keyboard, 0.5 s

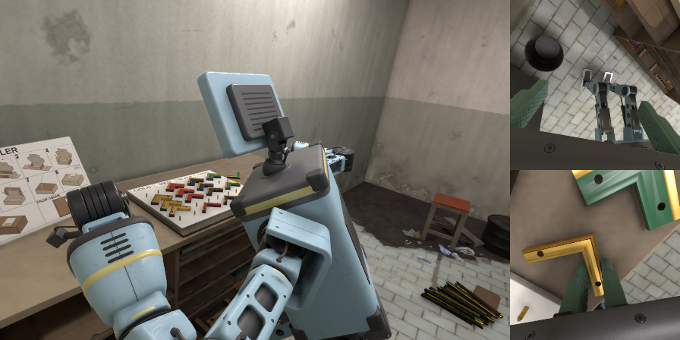R 146 602 1384, 0 100 0, 99 0 17, 17. L -220 444 484, 4 97 25, 18 -26 95, 110. Base. Camera 1486, 4 34 94, 99 -11 0

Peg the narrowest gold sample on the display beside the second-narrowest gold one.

R> a1 r24 s1 x17
